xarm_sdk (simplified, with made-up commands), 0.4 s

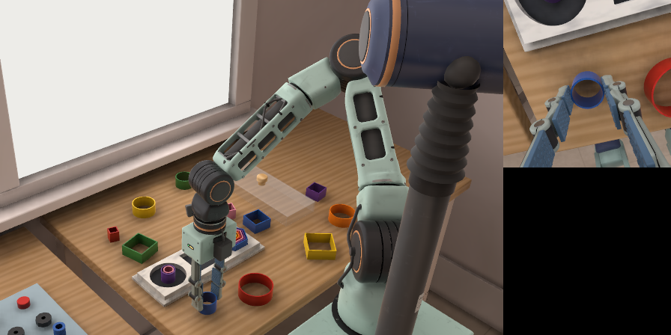R 350 117 46, 0 0 -100, 1 -100 0, 40. Base. Camera -376 784 970, 58 -62 -52, -70 -71 7
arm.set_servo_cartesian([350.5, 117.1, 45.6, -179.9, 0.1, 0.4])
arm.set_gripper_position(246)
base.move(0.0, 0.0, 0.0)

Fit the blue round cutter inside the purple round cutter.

arm.set_servo_cartesian([400.5, 119.7, 83.9, -179.9, 0.2, 0.3])
arm.set_gripper_position(223)
